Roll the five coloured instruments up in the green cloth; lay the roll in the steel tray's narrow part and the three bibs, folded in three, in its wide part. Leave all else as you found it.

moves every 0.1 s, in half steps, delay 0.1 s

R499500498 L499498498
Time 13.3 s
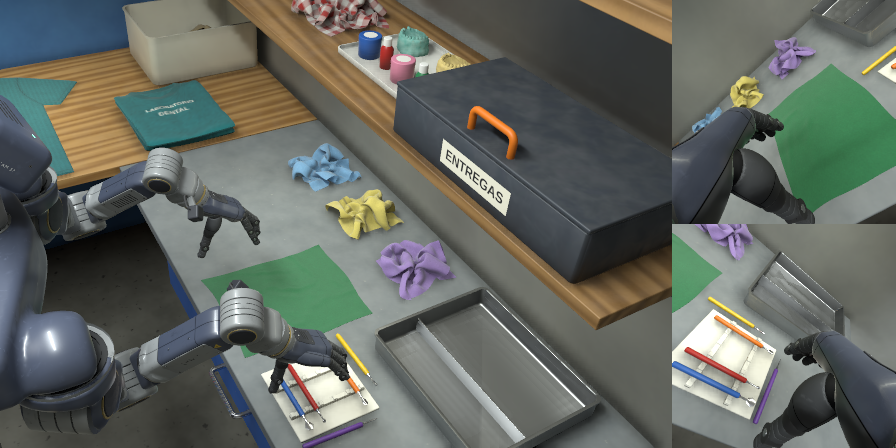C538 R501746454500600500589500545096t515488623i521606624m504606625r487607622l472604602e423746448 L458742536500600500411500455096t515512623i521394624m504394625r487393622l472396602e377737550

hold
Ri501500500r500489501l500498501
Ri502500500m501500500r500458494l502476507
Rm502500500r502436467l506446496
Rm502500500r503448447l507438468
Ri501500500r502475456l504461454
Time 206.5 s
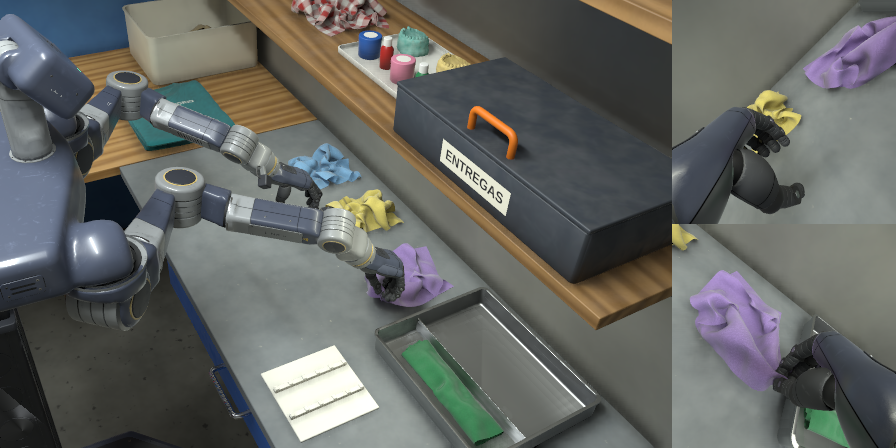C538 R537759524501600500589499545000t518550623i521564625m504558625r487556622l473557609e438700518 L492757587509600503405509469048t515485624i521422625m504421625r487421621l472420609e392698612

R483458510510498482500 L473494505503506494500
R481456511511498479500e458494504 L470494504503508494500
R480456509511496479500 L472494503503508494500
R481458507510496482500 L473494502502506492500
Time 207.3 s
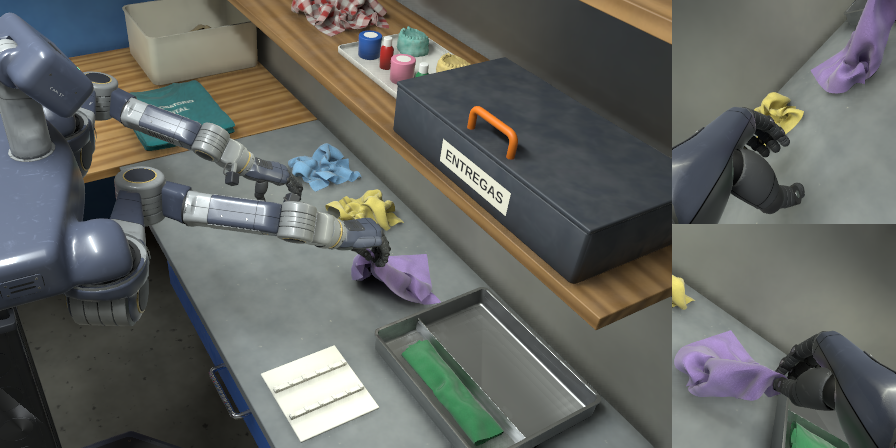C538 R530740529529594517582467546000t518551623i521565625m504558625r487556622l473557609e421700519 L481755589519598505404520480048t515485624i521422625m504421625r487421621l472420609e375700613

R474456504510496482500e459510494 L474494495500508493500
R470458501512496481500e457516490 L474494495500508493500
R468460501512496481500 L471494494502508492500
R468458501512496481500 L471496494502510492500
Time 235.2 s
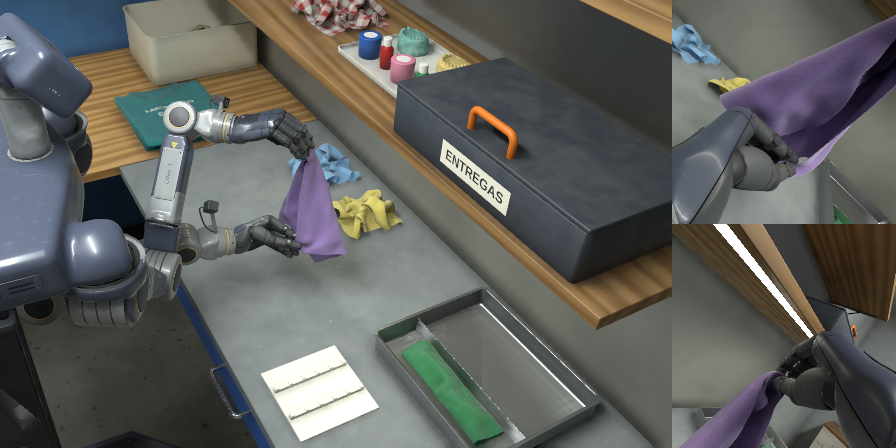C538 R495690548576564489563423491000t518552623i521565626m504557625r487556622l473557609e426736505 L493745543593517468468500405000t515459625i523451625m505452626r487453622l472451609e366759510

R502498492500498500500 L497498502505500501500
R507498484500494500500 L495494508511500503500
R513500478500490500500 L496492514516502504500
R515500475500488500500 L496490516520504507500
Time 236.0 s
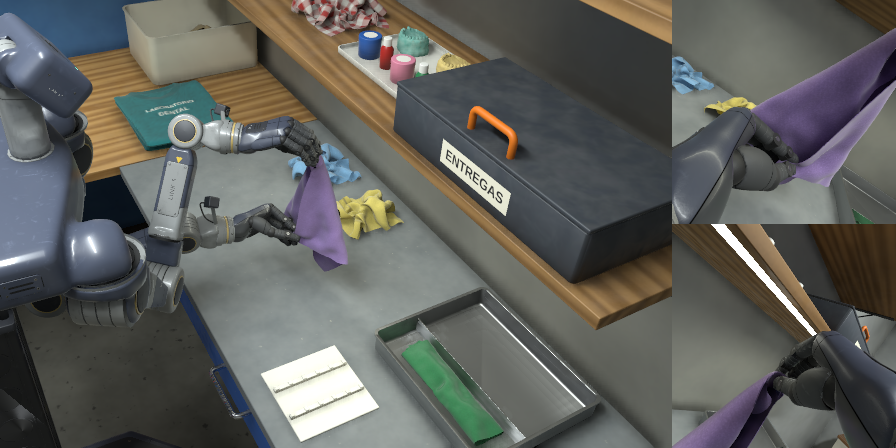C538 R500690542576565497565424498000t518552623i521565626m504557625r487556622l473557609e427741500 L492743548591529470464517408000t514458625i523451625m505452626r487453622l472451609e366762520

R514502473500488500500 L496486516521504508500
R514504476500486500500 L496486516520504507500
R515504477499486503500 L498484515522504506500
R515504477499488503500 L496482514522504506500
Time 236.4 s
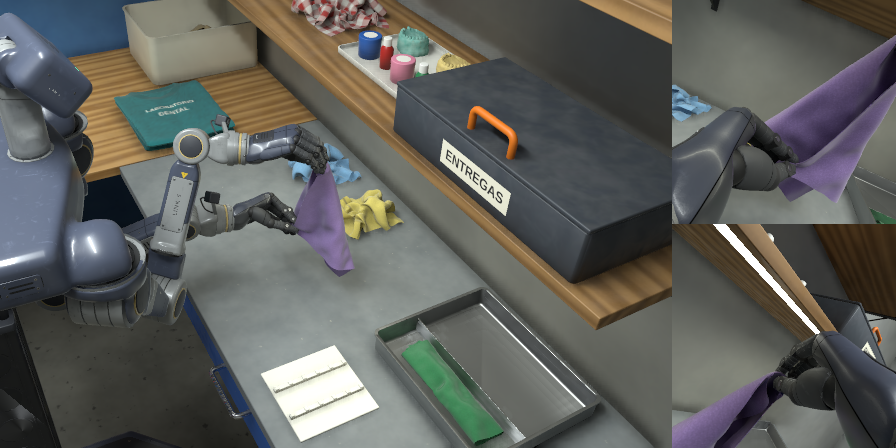C538 R504692536575566506565425506000t518552623i521565626m504557625r487556622l473557609e429745496 L491740553588540473460531414000t514458625i523451625m505452626r487453622l472451609e368764527

R512506477500488500500 L496482514522504506500
R512510477500488500500 L496482514522504506500
R515510477501488502500 L496480514523504507500
R513508478501488502500 L498480513523504507500
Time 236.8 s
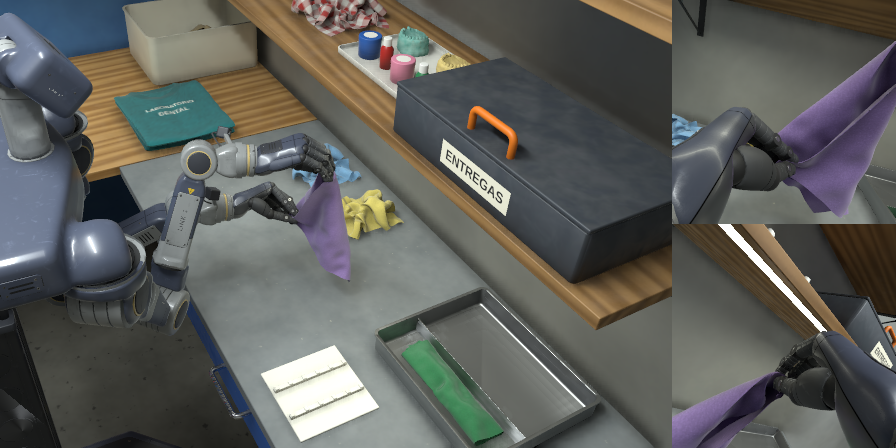C538 R507694532574567513565425513000t518552623i521565626m504557625r487556622l473557609e430748492 L491736557585548478455543422000t514458625i523451625m505452626r487453622l472451609e371765532

R511510479498488501500e502510487 L500480512520504507500
R511510479498486501500e501510486 L500478512520504507500
R511510479501486502500e505510485 L500478512522504506500
R511512479501488502500 L500478512522504506500
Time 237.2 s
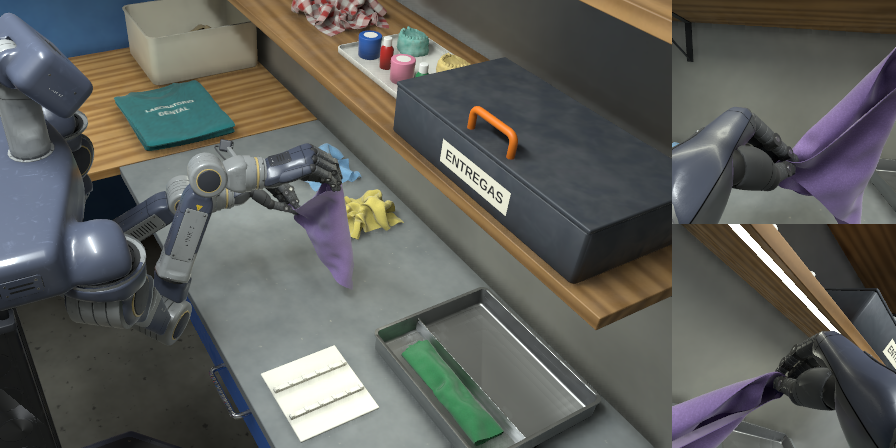C538 R509696529572567519565426519000t518552623i521565625m504557625r487556622l473557609e431750490 L491733559582555483451552430000t514458624i523451625m505452626r487453622l472451609e374765537

R510512482500488500500 L499478510522504506500
R510514482500488500500 L499476510522504506500i496517492
R510514482499488503500 L501476509522504506500
R511514484499488503500 L500476507523504507500
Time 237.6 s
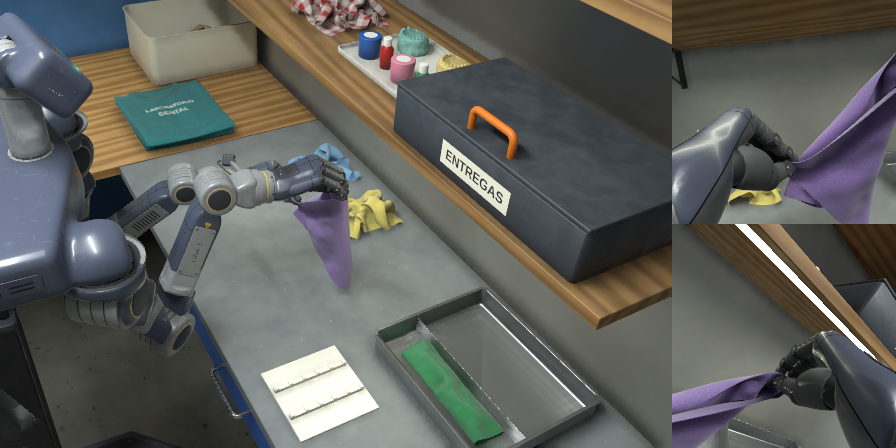C538 R512699525569568525563427525000t518552623i521565626m504557625r487556622l473557609e432753486 L491728562579561490446560441000t514458624i523452625m505452626r487453622l472451609e378765544

R510514485500488500500 L501476506521504508500
R508514486500486500500 L503474505520504507500
R508516486501486502500 L502474503522504506500
R508516486501488502500 L503474501522504506500
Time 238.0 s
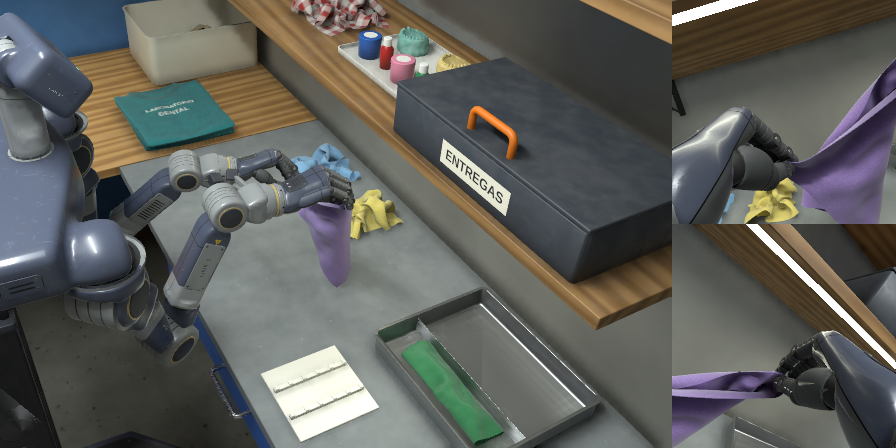C538 R515703522565569533561427532000t518552623i521565626m504557625r487556622l473557609e435756481 L492722565575566499440567455000t513458624i522452625m505452626r487453622l472451609e385764555

R509516488498488501500 L504474502522504506500
R507516489498488501500 L504472502522504506500
R507518489501488502500 L504472502522504506500
R507518489501488502500 L503474501522504506500
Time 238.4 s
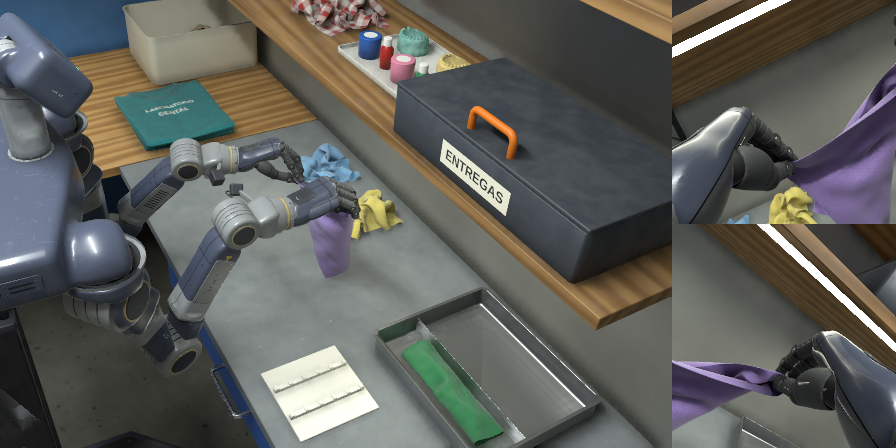C538 R516706521561570538559428538000t518552623i521565626m504557625r487556622l473557609e436757478 L493718566572569507436570467000t513457624i522452625m505452626r487453622l472451609e389761562

R506516490500488500500 L503476501518504508500
R503512494500490500500 L503478501515502505500
R503510494498494501500 L503484501513502502500
R501506495500496500500 L500490500508502502500
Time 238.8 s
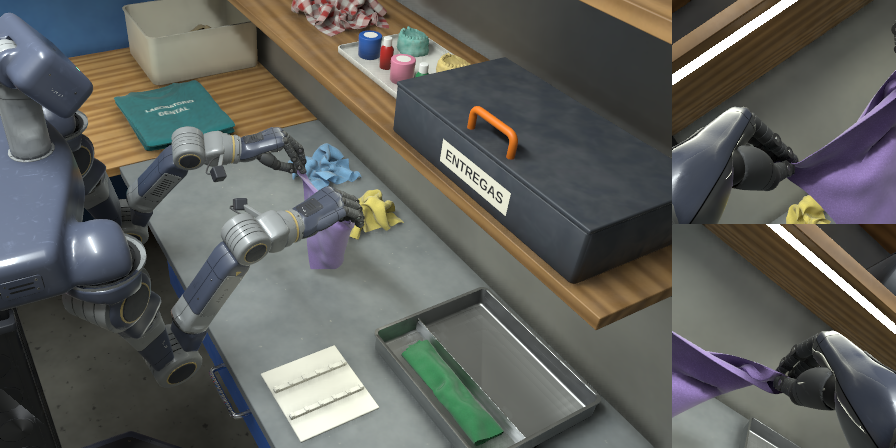C538 R518710519557570543556429543000t518552622i521565626m504556625r487556622l473557609e437759473 L494713567569571515433571479000t513457624i522452625m505451626r487453622l472451609e395757569

L498494501504500502500
R499500498 L497496499
hold
hold
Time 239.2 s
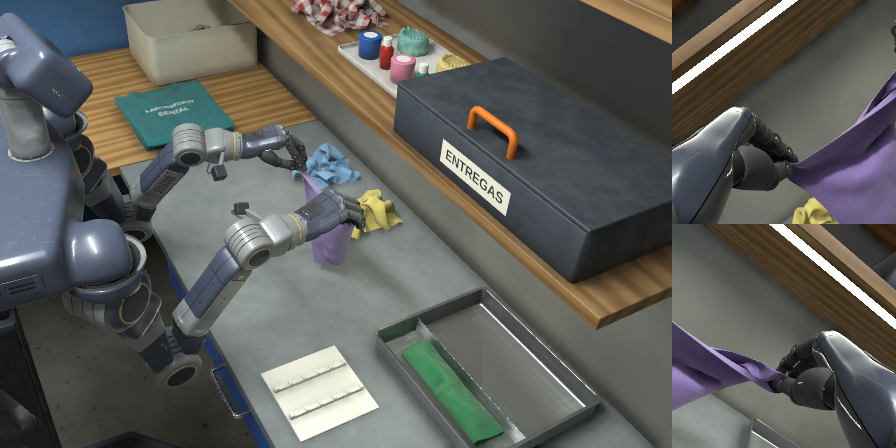C538 R518711519556570544555429544000t518553622i521565625m504556625r487556622l473557609e437759472 L494711567568571518431571482000t513457624i522452625m505451626r487453622l472451609e396756571

hold
hold
hold
hold
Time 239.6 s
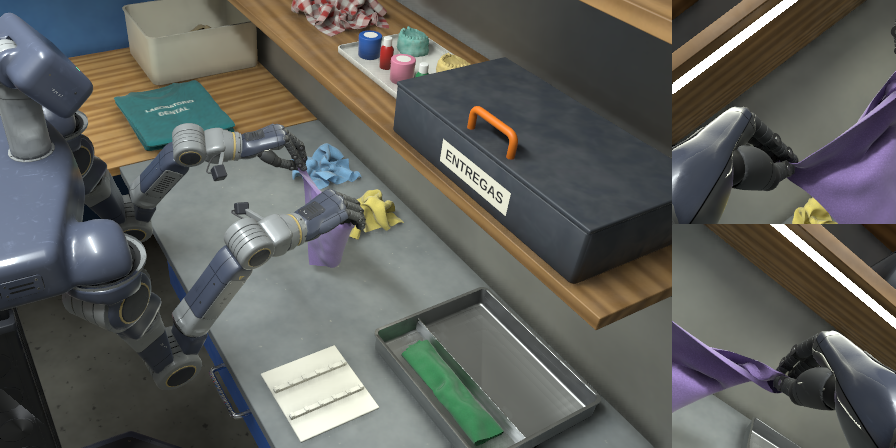C538 R518711519556570544555429544000t518553622i521565625m504556625r487556622l473557609e437759472 L494711567568571518431571482000t513457624i522452625m505451626r487453622l472451609e396756571

hold
hold
hold
hold
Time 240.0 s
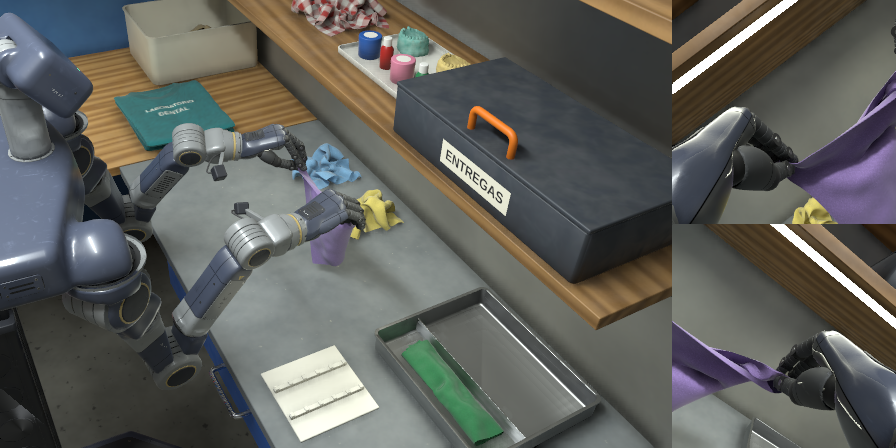C538 R518711519556570544555429544000t518553622i521565625m504556625r487556622l473557609e437759472 L494711567568571518431571482000t513457624i522452625m505451626r487453622l472451609e396756571

hold
hold
hold
R499496498t500522488m501493496l500501500 L499490498
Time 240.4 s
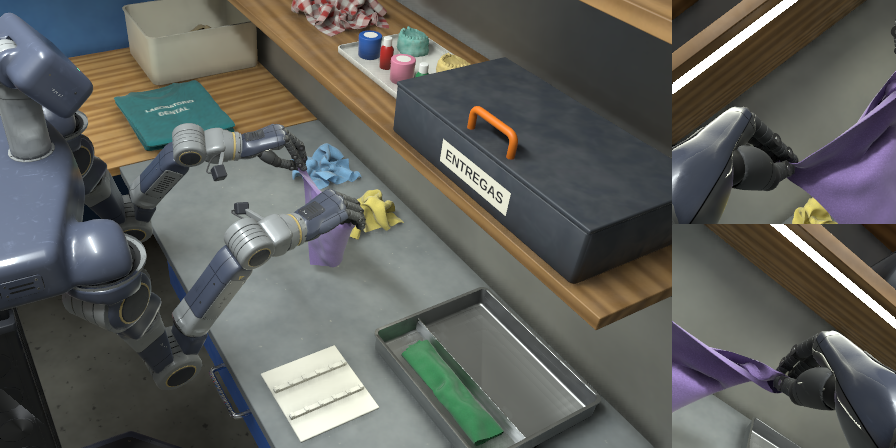C538 R518711519556570544555429544000t518553622i521565625m504556625r487556622l473557609e437759472 L494711567568571518431571482000t513457624i522452625m505451626r487453622l472451609e396756571

R499492498t499508495i499489497m500499498r500504500l500505500 L501482497
R498490497t497486501i499498499m500507500r501508500l500507500 L500476496
R498490497t497478502i500503500m500511501r501507499l500508500 L498474497
R498492497t497476502i500504500m500511501r500508500l500508500 L500470496
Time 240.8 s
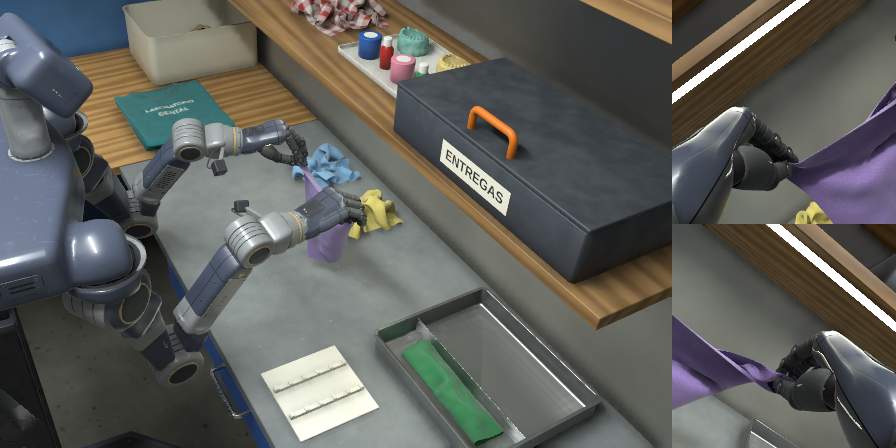C538 R518710519556570544555429544000t517547623i521564625m504560625r488561622l473563609e438759474 L494707567568571518431571482000t513457624i522452625m505451626r487453622l472451609e399753574

R496498493501500502500t498480501r500507500l500507500 L500468493
R495506484509502507500t499490500m500502500 L498468492502498499500
R495512475517506509500t500497500 L497470490502494499500
R492510470521508511500 L498468485500492500500
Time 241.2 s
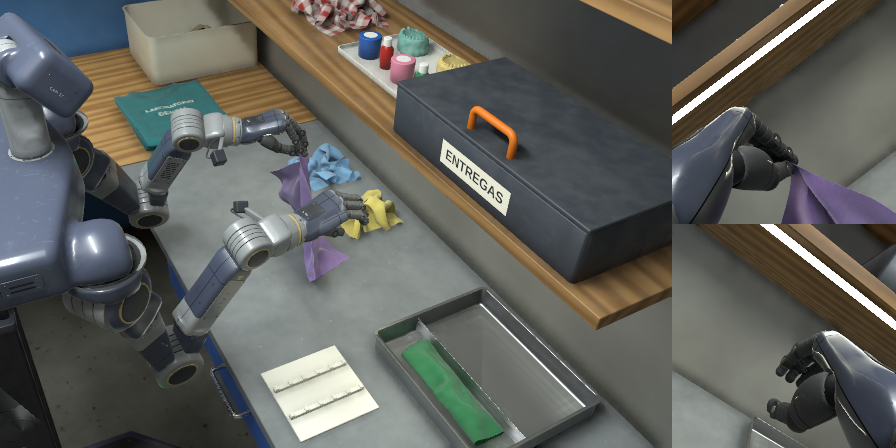C538 R517711516554569547559428538029t515525624i521569625m504569626r488569622l472571609e437760471 L494700566568570519432571481000t513457624i522452625m505451626r487453622l472451609e407748578

R491504466522508513500 L500466481500492500500
R495502468523508512500 L501472483500492500500
R496504470523508512500 L503480482500494500500
R495510473522508513500 L503486482500496500500e524480505
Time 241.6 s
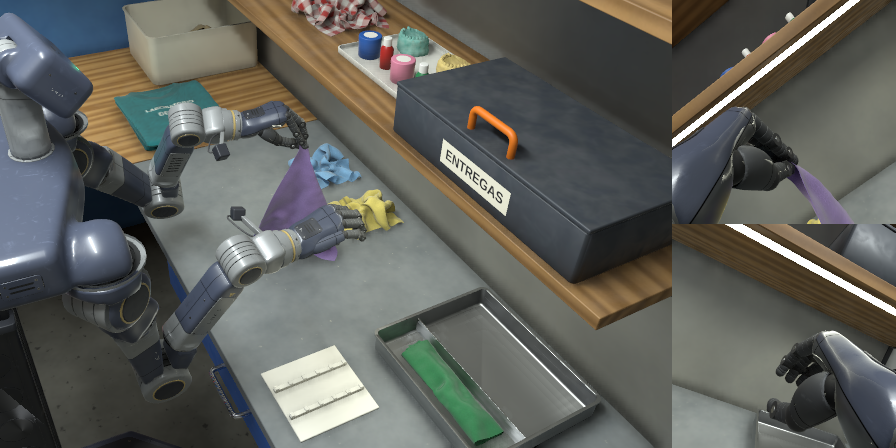C538 R516711510552566555566429523028t515525624i521569625m504568626r488569622l472571609e434762467 L494695563567571523433571477000t513457624i522452625m505451626r487453622l472451609e414743579

R495514473522508513500 L503488482502496499500
R495520475522508513500 L503488482502496499500
R496524477521508511500 L503490482
R497528476522508510500 L505492481500498500500
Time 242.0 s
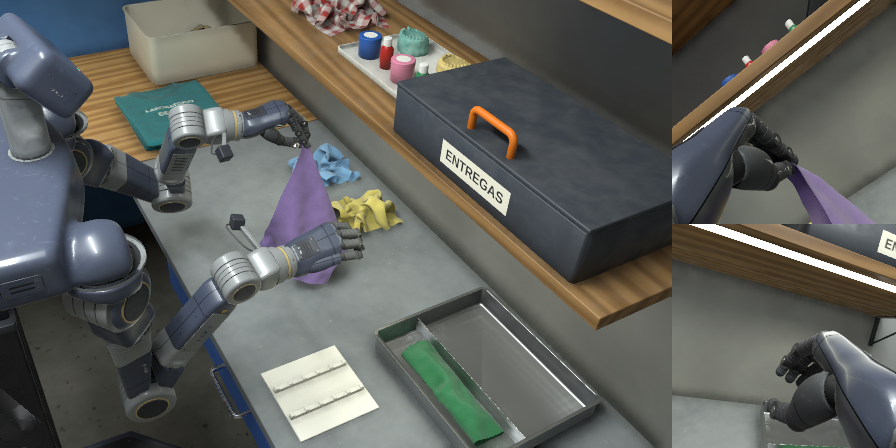C538 R515715505549561562574433507028t515525624i521569625m504568626r488569622l472571609e428764458 L496692559567570525434571476000t513457624i522452625m505451626r487453622l472451609e420739579

R497532479523508512500 L504492484500496500500
R496532481522508513500 L505494481
R495532484522508513500 L506494483500498500500
R495532487523508512500 L506496483500498500500
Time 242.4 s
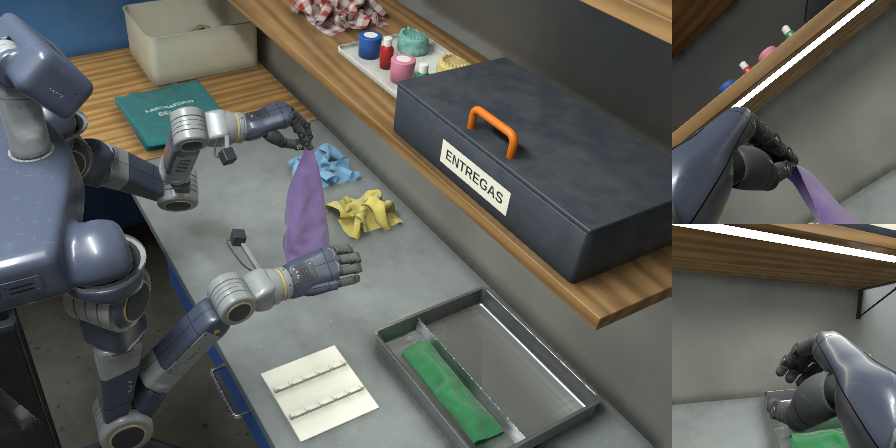C538 R515723500548553570580442490028t515525624i521569625m504568626r488569622l472571609e420765439 L497691555566570526434571474000t513457624i522452625m505451626r487453622l472451609e425736577

R493530488523508512500 L503498482500498500500
R492528491522508513500 L503498482500498500500
R491526493522508513500 L505498481500496500500
R491524496522508513500 L505498481
